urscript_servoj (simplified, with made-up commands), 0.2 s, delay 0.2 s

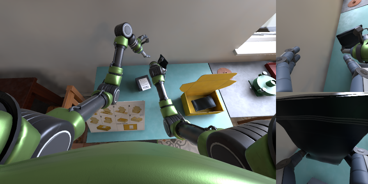R joints -17 12 87 -19 -42 143, 685 -161 950, 50 -53 -68, -73 -68 0, 66, tips 0 -42 146, 12 41 147, -12 42 147. L joints -11 35 85 37 -110 20, 717 -25 1131, 62 -52 -60, -78 -28 -56, 116, tips 0 67 146, 12 -66 147, -12 -66 147. Torso joints 708. Base. Camera 97 2 1692, 42 2 -91, 5 -100 0
right: servoj([-0.2908, 0.2033, 1.5165, -0.3257, -0.7356, 2.4907])
right: rq_move(122)
right: set_thumb([0.000, -0.042, 0.146])
right: set_index([0.012, 0.041, 0.147])
right: set_middle([-0.012, 0.042, 0.147])
left: servoj([-0.1982, 0.6110, 1.4911, 0.6520, -1.9138, 0.3533])
left: rq_move(21)
left: set_thumb([0.000, 0.067, 0.146])
left: set_index([0.012, -0.066, 0.147])
left: set_middle([-0.012, -0.066, 0.147])
set_torso([0.708])
set_base([0.000, 0.000, 0.0000])

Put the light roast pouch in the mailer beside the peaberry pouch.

right: servoj([-0.3294, 0.1399, 1.9008, -0.2923, -1.1602, 2.6079])
right: rq_move(129)
right: set_thumb([0.000, -0.039, 0.146])
right: set_index([0.012, 0.040, 0.147])
right: set_middle([-0.012, 0.039, 0.147])
left: servoj([-0.1373, 0.4432, 1.6282, 0.2880, -1.8296, -0.3380])
left: set_thumb([0.000, 0.066, 0.146])
left: set_index([0.012, -0.065, 0.147])
left: set_middle([-0.012, -0.065, 0.147])
